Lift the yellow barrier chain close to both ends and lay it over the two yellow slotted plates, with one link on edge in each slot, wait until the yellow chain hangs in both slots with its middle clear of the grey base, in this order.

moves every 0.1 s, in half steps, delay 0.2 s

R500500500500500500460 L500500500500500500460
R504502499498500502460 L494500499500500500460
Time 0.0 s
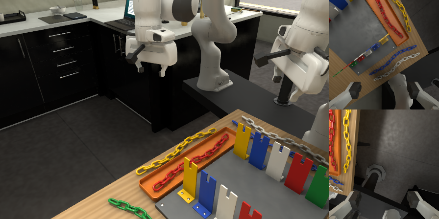C533 R489598449502599488419508558080e548527558 L579584391484599503495496600080e705541409

R510506497497500504460 L484502498500498502460
R521512493495502505460 L466506497497494506500
R532518486491502509477 L448512495497490508500
R545526484486502512500 L430514492495488509473
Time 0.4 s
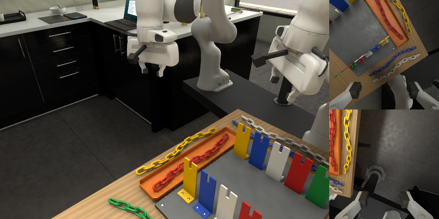C533 R490598449500599487419508558043e548526559 L576584391483599503493496600068e704540409

R551530481484504516500 L419516488494488511500
R555532480484506516500 L411516489494486513500
R555532480484504516500 L409518487494484513500
R555532480483504518500 L409516487494486515500
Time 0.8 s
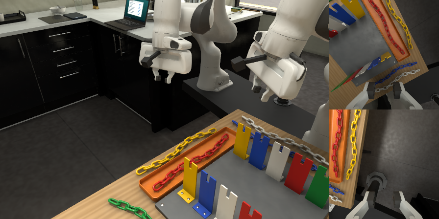C533 R500604445490597477420506560030e552525561 L560587389477597498484498599030e693532409

R555532480481504518500 L409516487494486515500
R557532480482504516500 L411516487494486515500
R555532480484504516500 L409518489492486515500
R556532478484504516500 L411518489492484513500
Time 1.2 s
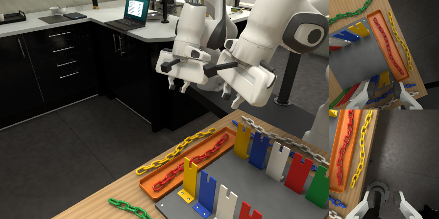C533 R513611440477591465422503562030e556524562 L540591386468594491473500596030e674524410

R555534480484502516500 L409518487494484513500
R555534482484502516500 L409516489494486515500
R557534480482502516500 L409518487492486515500
R557530480482504516500 L411526487492486515500
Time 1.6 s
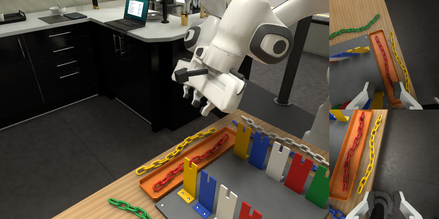C533 R525618436464582456423502564030e557525558 L520595384461591483462501592030e653519416

R555530480484504516500 L409538487494486513500
R553530481486504516500 L413550488494486513500
R551530481486504516500 L415562488492486513500
R547524484486502514500 L429572490494488511500
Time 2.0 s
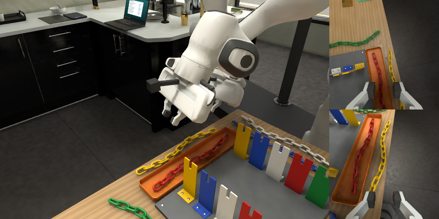C533 R538625431453571447425501566030e560527552 L501601382455586475452501588030e631521425

R536518487489502508500 L445574492495492509500
R521510493493502505500 L467568493495494507500
R510506497 L484566496
R502502500500500502500 L496558497
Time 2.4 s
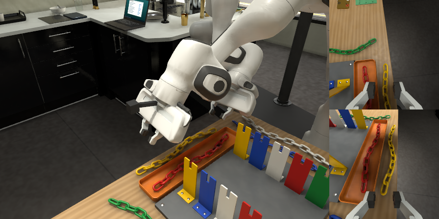C533 R546630428446561442427501568030e564530547 L487617380452582468445501584030e610530432

L500552498500500502500
L500538500
L500526500
L500512500
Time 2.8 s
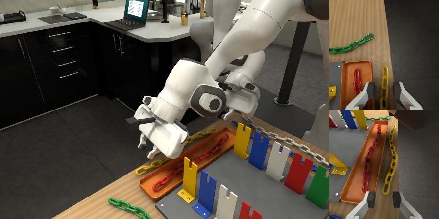C533 R547630428445560441427500568030e565530546 L485629380451581467444500583030e602536433

hold
L500500500
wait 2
R496504499502500498500 L496504499502500498500
R488508496505498497500 L490510497505498495500e490508499
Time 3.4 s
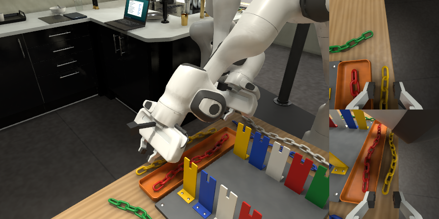C533 R547630428445560442427500568030e565530546 L485631380451581467444500583030e600537432

R475518490509496491500 L483520492505496491500
R465526489514496488500 L477532493510496487500
R467532487512496490500 L477540489510496487500
R479536493507496493500 L485538490505496491500
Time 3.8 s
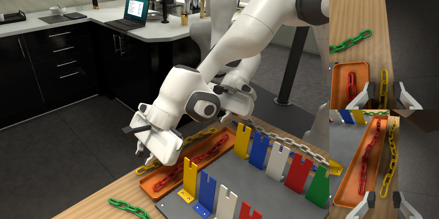C533 R543633426449566444426500567030e563531544 L483634379456584469443500582030e598539432

R490530497503498496500 L492532499503498494500
R496524499500500498500 L498524500
R497516504 L502516498
R492508513 L500508500
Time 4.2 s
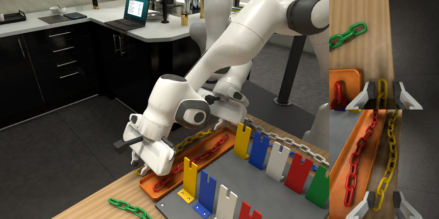C533 R539640425454571447424500566030e560535540 L480642378463588472441500581030e592545429

R488502516
R488500514
R495500509
R504500503
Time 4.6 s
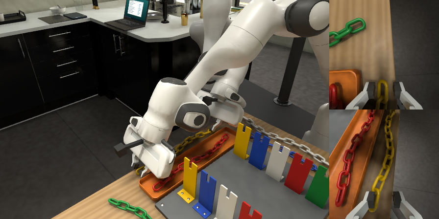C533 R537642428454571446424500566030e559535539 L480644378462588472441500581030e591546429

R513500496
R519500493
R519502493
R513504496
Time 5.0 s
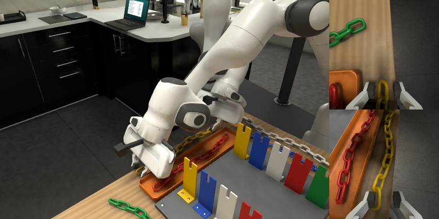C533 R539642428454571446424500566030e560535540 L480644378462588472441500581030e591546429

R506506499
R504508501
hold
hold
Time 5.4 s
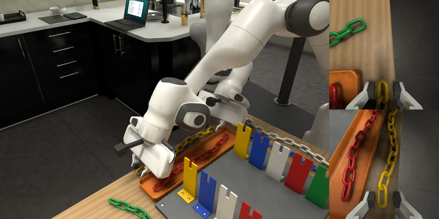C533 R541643427454571447425500566030e560535539 L480644378462588472441500581030e591546429

R500500500500500500470 L500500500500500500470
hold
hold
hold
hold
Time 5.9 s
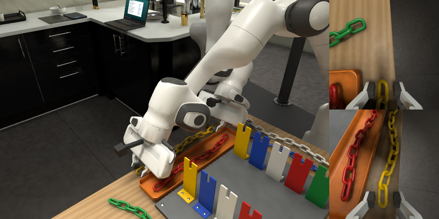C533 R541643427454571446424500566027e560536539 L480644378462588472441500581030e591546429

hold
hold
hold
hold
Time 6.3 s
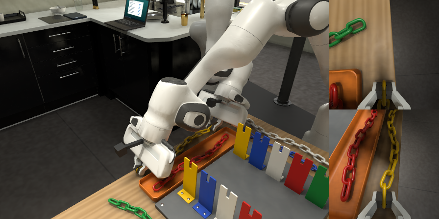C533 R541643427454571447424500566006e560536539 L480644378462588472441500581006e591546429

Le505496482
Le508494471
Le509494469
Le509496469
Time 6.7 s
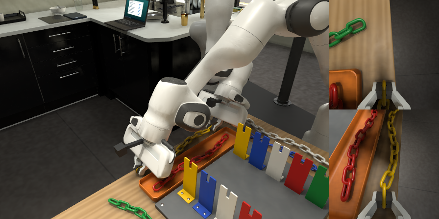C533 R541643427454571446424500566006e560536539 L480644378462588472441500581006e592546427

hold
hold
hold
hold
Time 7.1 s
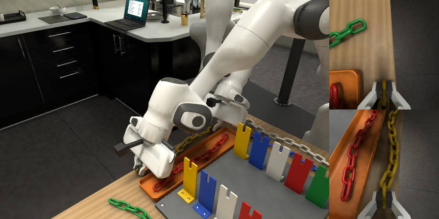C533 R541643427454571447424500566006e560536539 L480644377462588472441500581006e593545422

hold
Le505498479
Le509498465
Le510498461
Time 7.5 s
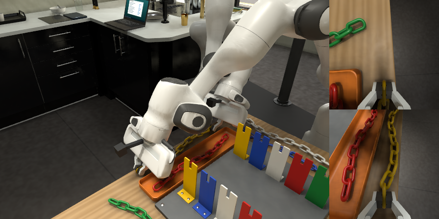C533 R541643427454571447424500566006e560536539 L480644378462588472441500581006e593545422

Le510500461
L500502500e512500461
Le512502461
L502494502
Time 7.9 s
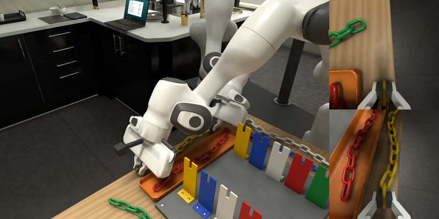C533 R541643427454571446424500566006e560536539 L480644378462588472441501580006e596544413

L505486505
R500496500 L509464507
R500490500 L513446510
R500476500 L509424507
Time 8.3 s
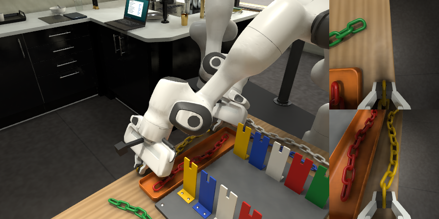C533 R541643427454571447425500566006e560536539 L480642378462588472441500581006e597543410

R500460500 L506410503
R500440500499502496500 L511404494
R500424500497504492500 L516402486
R498414500494506485500 L525408477
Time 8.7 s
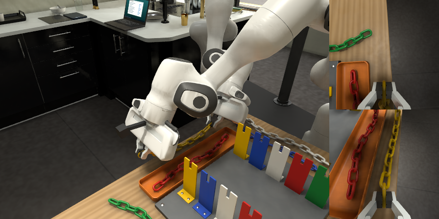C533 R541638427454571446424500565006e561534541 L482627379462588472441500581006e605536412

R500414498489508476500 L537418469498496498500
R502412498484512467500 L544436462495486495500
R505416497481516461500 L546454460491476493500
R508426489480516457500 L549478456485468490500
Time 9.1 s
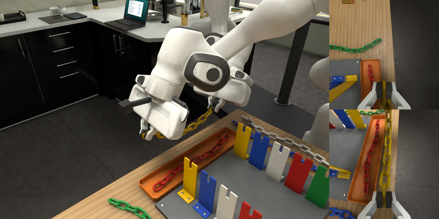C533 R541620427460573445428512569006e560528551 L488607375463588471440501580006e616529415

R511442481480516455500 L551490455482458487500
R514460472478518456500 L551498457480452487500
R520478462478518456500 L551498457478452487500
R525492453480518457500 L546500460476450484500
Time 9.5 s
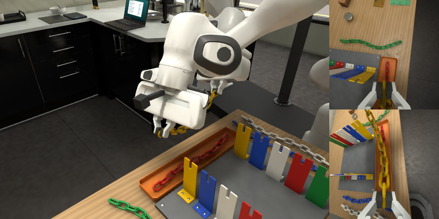C533 R543604425477575438446543572006e560524559 L499600365477587455423512563006e621526417

R524498449480518457500 L539502467476450484500
R525500451478516456500 L529500478476450484500
R527500451478516456500 L520498485476450484500
R525500449478518456500 L509500493476450484500
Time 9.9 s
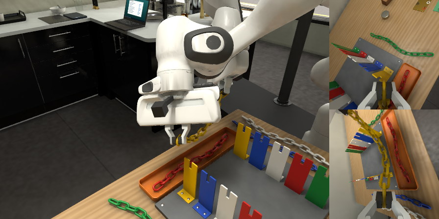C533 R548601415492570429476568569006e558527553 L509600357506578438408528527006e617527418

R525500449478518456500 L506502499476450484500
R525500455478516456500 L504500503476450484500
R520500462480516459500 L501500504478450483500
R514500474481514461500 L500502502480456485500
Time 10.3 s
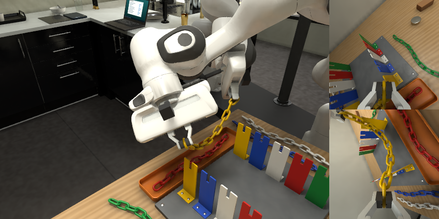C533 R554600404503557418510581557006e553533544 L513599354538565435409539485006e605535417

R510500483482512467500 L500502500482462487500
R505498493487510476500 L500500502485472490500
R505502497494506485500 L499504504491482493500
R502500498497502493500 L502502502495490495500
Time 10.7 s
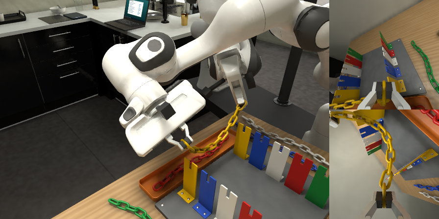C533 R556600398508543410540581543006e548540537 L513599355565552444424542451006e590550416

hold
hold
hold
R505504497 L503504496
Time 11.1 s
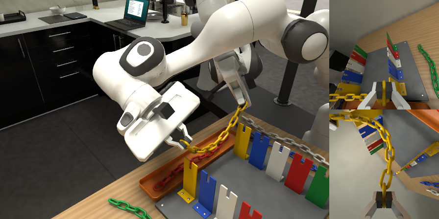C533 R557600397508540409547579539006e547541536 L513599355571547448430542442006e585556416

R509506493 L507506491
R514512486 L514510484
R519516480 L517512480
R519518482 L515516482
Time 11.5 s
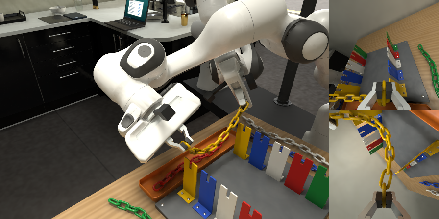C533 R558601396509540409547579539006e548542535 L514600354571546448430542442005e586555416

R514518488 L510516485
R509520495 L503518494
R504520501 L501520496
R502516502e493508495 L498518498
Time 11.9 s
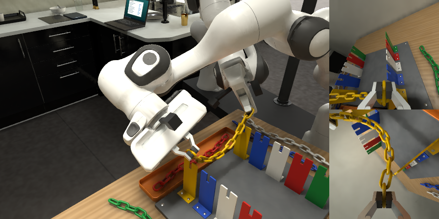C533 R561604393509540409547579539006e550545531 L517603350571547448430542442005e587553415

R504514503 L496514497
R504514503 L496512497
R504512503 L498512498
R504514503 L497514495
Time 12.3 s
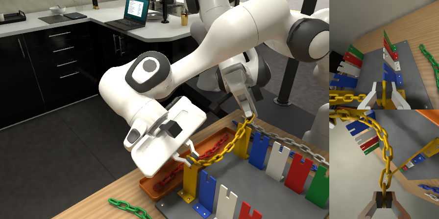C533 R562609393508540409547579539006e549547529 L517607349571547448430542442006e587555414

R504514503 L496514497
R502512502 L498512498
hold
R500502500 L500502500
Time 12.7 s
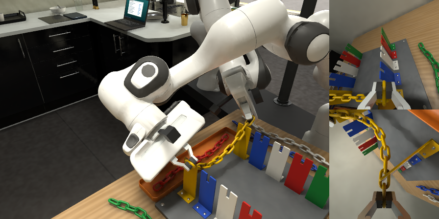C533 R563611394508540409547579539006e550548528 L516610349571547448430542442006e586556414

hold
hold
hold
R500498500500500500534 L500500500500500500534
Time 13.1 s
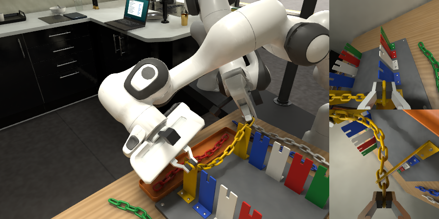C533 R563612394508540409547579539006e550548528 L516611349571547448430542442006e586556414

hold
hold
hold
hold
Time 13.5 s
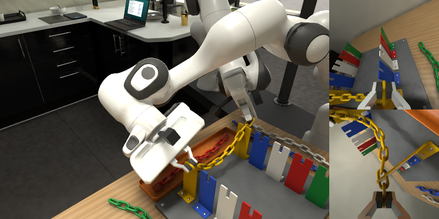C533 R563612394508540409547579539006e550548528 L516611349571547448430542443005e586556414

hold
hold
hold
R504500503 L498496498
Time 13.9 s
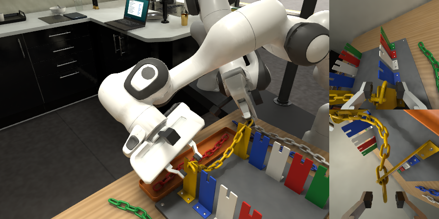C533 R563612394508540409547579539040e550548528 L516611349571547448430542442040e586556414

R507496505 L496492497
R510490512 L492482499
R513482522 L488468500
R507480535 L480458511
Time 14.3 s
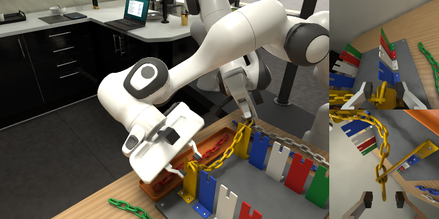C533 R564612394508540409547579539040e550548528 L516610349571547448430542442040e585557413

R497480548 L474452527
R482486552 L468454540
R476488551 L471458546
R478494541 L478468539
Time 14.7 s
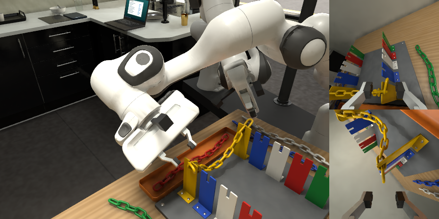C533 R565608402508540409547579539040e551542534 L512601351571547448430542443040e583560415

R484496528 L486480528
R490500513 L494490515
L497498506
R498502502
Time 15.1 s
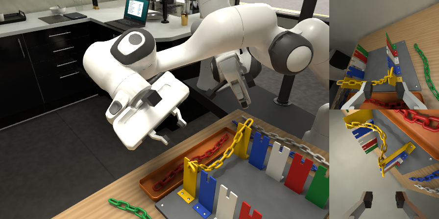C533 R561606411508540409547579539040e549537541 L507594359571547448430542443040e580565418

hold
hold
L500500500
hold
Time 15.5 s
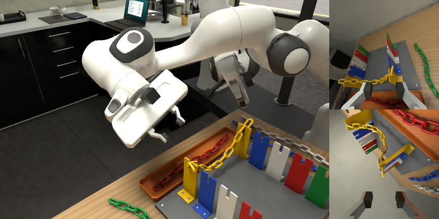C533 R560606412508540409547579539040e549536541 L506593360571547448430542443040e579566419

hold
hold
hold
hold
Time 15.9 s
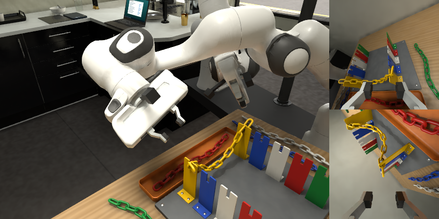C533 R560606412508540409547579539040e549536541 L506593360571547448430542442040e579567419

hold
hold
hold
hold
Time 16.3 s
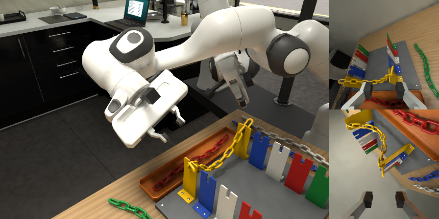C533 R560606412508540409547579539040e549536541 L506593360571547448430542442040e579567419

hold
hold
hold
hold
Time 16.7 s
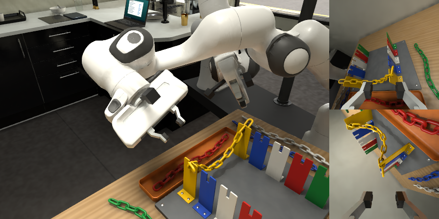C533 R560606412508540409547579539040e549536541 L506593360571547448430542442040e579567419

hold
hold
hold
hold
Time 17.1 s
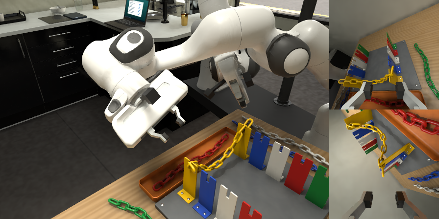C533 R560606412508540409547579539040e549536541 L506593360571547448430542442040e579567419

hold
hold
hold
hold
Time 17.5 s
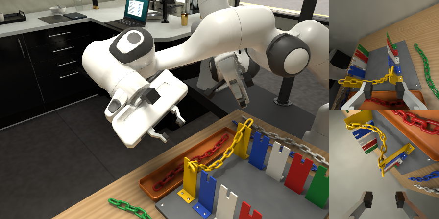C533 R560606412508540409547579539040e549536541 L506593360571547448430542442040e579567419

hold
hold
hold
hold
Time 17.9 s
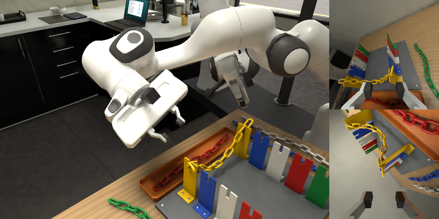C533 R560606412508540409547579539040e549536541 L506593360571547448430542442040e579567419

done
